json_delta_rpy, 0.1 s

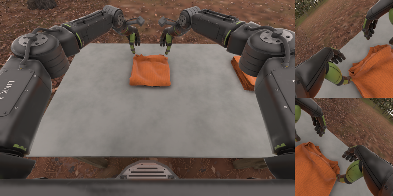R 715 -93 77, -2 15 -99, 97 24 1, 58, tips 15 10 124, 21 83 125, 4 83 125, -13 83 122, -28 86 110. L 718 63 80, -2 -14 -99, -97 25 -2, 58, tips 15 -11 125, 21 -83 125, 4 -83 125, -13 -84 121, -28 -86 109. Base. Head 0 55. Camera 97 0 487, 57 0 -82, 0 -100 0

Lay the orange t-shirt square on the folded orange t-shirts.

{"right": {"position": {"x": -0.9, "y": 1.0, "z": -3.2}, "rotation": {"roll": 0.1, "pitch": 1.4, "yaw": -1.3}, "grip": 0.62}, "left": {"position": {"x": -1.9, "y": -0.9, "z": -2.6}, "rotation": {"roll": -0.3, "pitch": 1.4, "yaw": 1.3}, "grip": 0.61, "thumb": {"thumb_x": -0.5, "thumb_y": 1.0, "thumb_z": 0.0}}}
